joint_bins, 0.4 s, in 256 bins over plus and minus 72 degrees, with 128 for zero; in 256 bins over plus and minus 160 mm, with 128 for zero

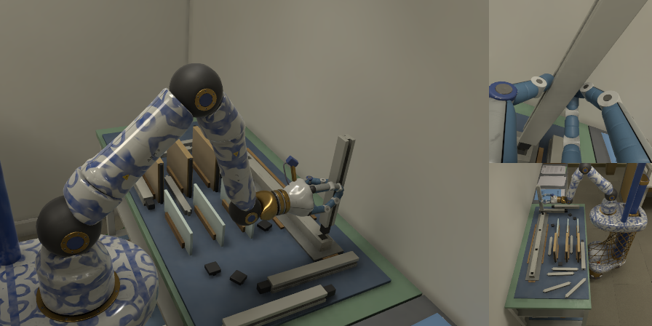R joints 0 39 -1 124 3 -74 90, 680 -18 214, 100 -6 1, -6 -100 0, 15, tips 0 -31 146, 4 6 147, -5 6 146. Torso joints 583. Base. Camera 6 -690 818, 44 74 -51, 88 -46 9

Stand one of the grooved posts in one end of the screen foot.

128 131 128 128 128 126 127 55 128 128 128 128 128 128 128 128 128 128 128 128 128
